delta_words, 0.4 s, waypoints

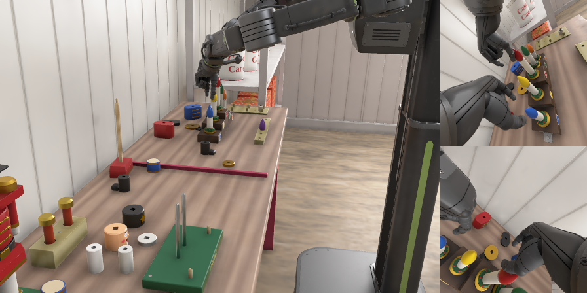R -39 318 1580, 1 100 0, -98 1 19, 20, tips 15 19 104, 12 65 105, 5 37 62, -9 34 55, -18 33 50. L -31 343 1457, 0 100 0, 38 0 -93, 22, tips 13 -15 105, 13 -63 105, 5 -36 62, -8 -34 55, -18 -32 50. Base. Camera 507, 0 34 94, 100 -1 0

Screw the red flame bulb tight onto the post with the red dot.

R left 7 away 11 tipaway 0 open 3t494496501i500500500m500500500r500500499l501500498 L right 0 open 1t500500500m500500500r500500499l500500500 B500500500
